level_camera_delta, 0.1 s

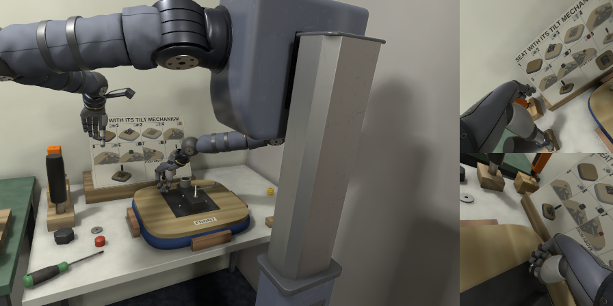R -219 511 1025, 0 100 0, -92 0 38, 3, tips 14 37 125, 24 55 126, 6 56 126, -10 41 60, -21 40 55. L -421 296 940, 0 100 0, 47 0 -88, 96, tips 15 12 123, 21 -106 124, 4 -106 125, -13 -107 122, -28 -104 102. Base. Camera 589, 3 31 95, 100 -8 0

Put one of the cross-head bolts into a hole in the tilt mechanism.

R500500500500500500504t500497500i500503500m500503500r500500500l500500500 L500500500500500500500 B500500500
